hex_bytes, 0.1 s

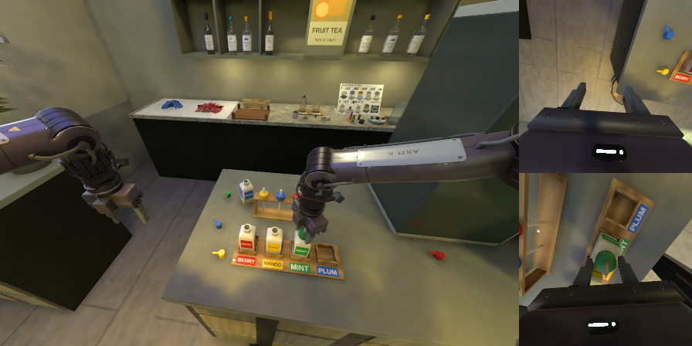R 145 510 318, 0 100 -1, 37 -1 -93, 45. L -378 425 314, 0 100 0, 100 0 1, 72. Base. Camera 646, 0 63 78, 100 0 0

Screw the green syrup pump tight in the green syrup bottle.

7FF8008007FA80B53F962800800800800800800596800800800
